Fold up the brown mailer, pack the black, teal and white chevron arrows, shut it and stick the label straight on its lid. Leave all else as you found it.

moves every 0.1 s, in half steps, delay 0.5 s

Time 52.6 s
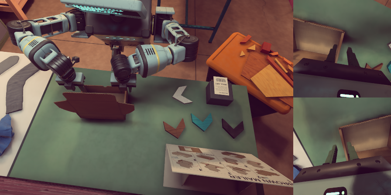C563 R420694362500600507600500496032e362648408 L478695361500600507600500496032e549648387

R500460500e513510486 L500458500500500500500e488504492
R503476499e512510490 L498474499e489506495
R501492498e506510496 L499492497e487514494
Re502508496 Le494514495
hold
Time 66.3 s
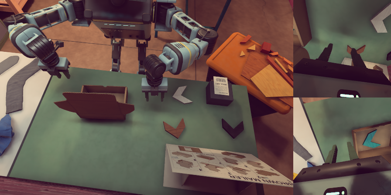C563 R405680371500600507600500496032e354650420 L517692345506598481600494498059e573651401

L620518476489474499500
L617528474489474499500
L617534474489474499500
L617534474490472497500
L617534474490472497500
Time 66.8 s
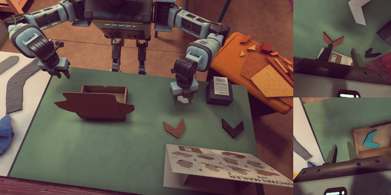C563 R405680371500600507600500496032e354650420 L550690339511596474597494522059e589653413

L613536473489474499500e511512514
L603550470489478499500
L586556469492484498500
L550542480496490498500
L516516490
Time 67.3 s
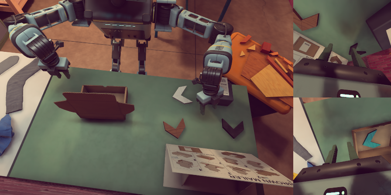C563 R405680371500600507600500496032e354650420 L582698332519593469589497546059e598659421

L497500496498500499500
hold
hold
hold
L500500500
